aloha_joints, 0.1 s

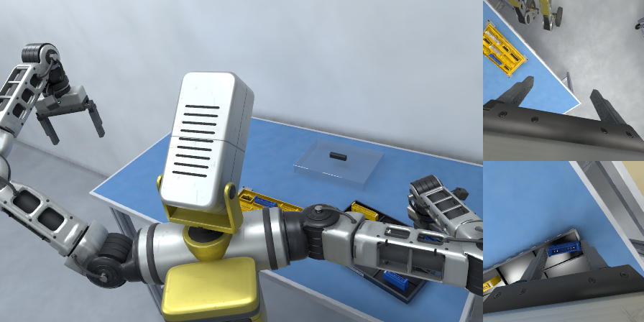R joints 83 124 -97 127 -109 71 69, 205 -533 39, 12 -23 -97, -88 -47 0, 65. L joints 170 42 -139 79 -43 115 -157, 347 328 440, 0 0 -100, 0 100 0, 110. Torso joints 388. Base. Camera -566 -153 927, 82 8 -57, -2 -99 -17
[2.960, 0.740, -2.433, 1.387, -0.755, 2.007, -2.745, 1.00, 1.443, 2.170, -1.698, 2.212, -1.902, 1.240, 1.202, 0.59, 0.388, 0.000, 0.000, 0.000]

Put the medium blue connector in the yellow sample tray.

[2.960, 0.741, -2.433, 1.387, -0.755, 2.007, -2.745, 1.00, 1.440, 2.166, -1.708, 2.205, -1.909, 1.228, 1.203, 0.59, 0.388, 0.000, 0.000, 0.000]
